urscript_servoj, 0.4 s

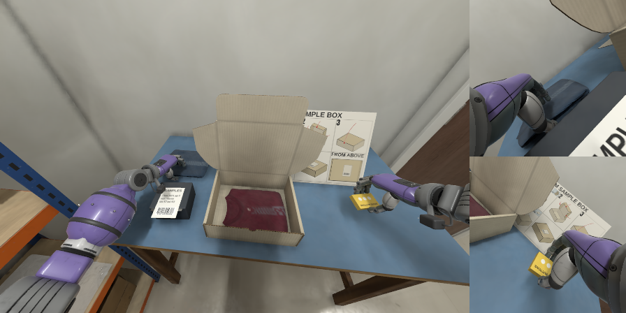R joints 66 107 -75 120 41 -14 52, 398 -432 120, 17 1 -98, 98 7 17, 39, tips 14 18 124, 21 73 125, 4 72 125, -12 72 121. L joints 54 27 -24 75 51 -33 -19, 665 183 35, 40 -18 -90, -82 37 -43, 46, tips 15 -16 125, 21 -77 126, 4 -77 125, -12 -78 122. Torso joints 440. Base. Head -6 41. Camera 167 -9 532, 75 -8 -66, -10 -99 0
servoj([1.1547, 1.8621, -1.3015, 2.1003, 0.7077, -0.2364, 0.9100]) # right
rq_move(150) # right
set_thumb([0.014, 0.018, 0.124]) # right
set_index([0.021, 0.073, 0.125]) # right
set_middle([0.004, 0.072, 0.125]) # right
set_ring([-0.012, 0.072, 0.121]) # right
servoj([0.9443, 0.4665, -0.4232, 1.3081, 0.8908, -0.5746, -0.3356]) # left
rq_move(132) # left
set_thumb([0.015, -0.016, 0.125]) # left
set_index([0.021, -0.077, 0.126]) # left
set_middle([0.004, -0.077, 0.125]) # left
set_ring([-0.012, -0.078, 0.122]) # left
set_torso([0.440])
set_base([0.000, 0.000, 0.0000])
set_head([-0.1046, 0.7144])

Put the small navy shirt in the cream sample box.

servoj([1.1559, 1.8631, -1.3027, 2.1014, 0.7065, -0.2363, 0.9110]) # right
rq_move(190) # right
set_thumb([0.014, 0.036, 0.121]) # right
set_index([0.020, 0.064, 0.123]) # right
set_middle([0.004, 0.067, 0.124]) # right
set_ring([-0.013, 0.069, 0.121]) # right
servoj([1.0088, 0.4367, -0.4546, 1.1805, 1.0434, -0.4818, -0.4932]) # left
rq_move(131) # left
set_head([-0.1020, 0.7143])
